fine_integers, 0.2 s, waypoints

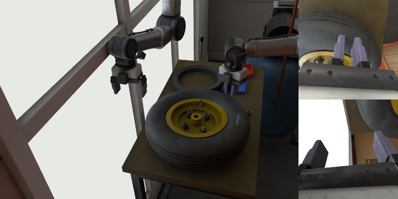R 420 -314 251, 0 0 -100, 0 100 0, 94. L 211 26 158, 0 0 -100, 44 90 0, 17. Camera 1198 94 837, -74 -32 -59, -33 94 -10
41996,-31434,25146,-3,-31415,-6,9400,21107,2574,15820,7008,30597,-28,1666

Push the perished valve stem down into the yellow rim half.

41994,-31475,25165,-2,-31413,-5,9400,24556,-2976,16420,3499,31192,-23,1666
